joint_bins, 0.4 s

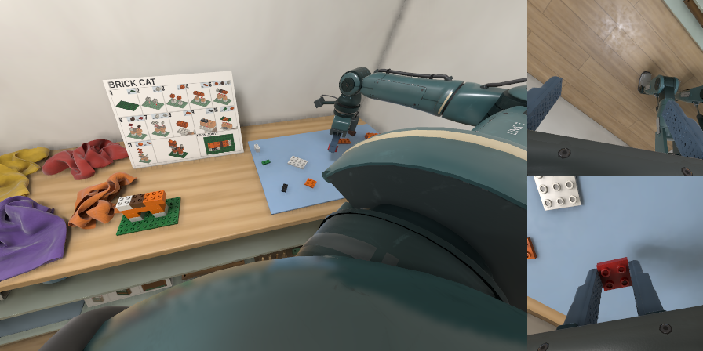R joints 78 106 -83 101 92 -85 -27, 280 -581 90, -1 -1 -100, 37 -93 1, 31. L joints 19 103 -6 108 106 -99 16, 336 469 225, 0 0 -100, 0 -100 0, 110. Torso joints 355. Base. Head -44 46. Camera 87 -56 463, 50 -48 -72, -69 -72 0

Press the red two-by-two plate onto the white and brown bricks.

124 101 142 166 123 119 173 1 128 128 128 128 128 128 128 255 128 128 128 128 128 128
